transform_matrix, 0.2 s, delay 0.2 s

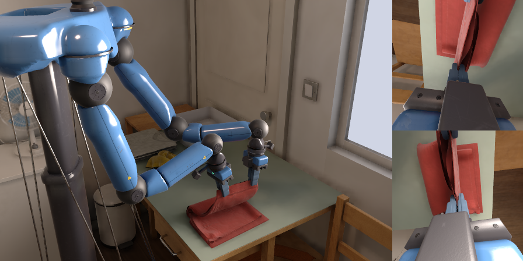R 465 19 142, 21 12 -97, 56 -83 1, 7. L 584 87 143, -6 -3 -100, -50 87 0, 5. Base. Camera 356 -1210 949, 1 91 -41, 100 -1 -2
right matrix: 0.801 0.561 0.207 0.465 0.547 -0.828 0.124 0.019 0.241 0.014 -0.970 0.142; gripper: 0.007
left matrix: -0.864 -0.500 -0.057 0.584 -0.499 0.866 -0.034 0.087 0.067 -0.001 -0.998 0.143; gripper: 0.005
base: 0.000 0.000 0.000

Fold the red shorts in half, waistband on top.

right matrix: 0.802 0.561 0.207 0.464 0.547 -0.828 0.124 0.019 0.241 0.014 -0.970 0.142; gripper: 0.004
left matrix: -0.864 -0.500 -0.058 0.584 -0.499 0.866 -0.034 0.088 0.067 0.000 -0.998 0.143; gripper: 0.004
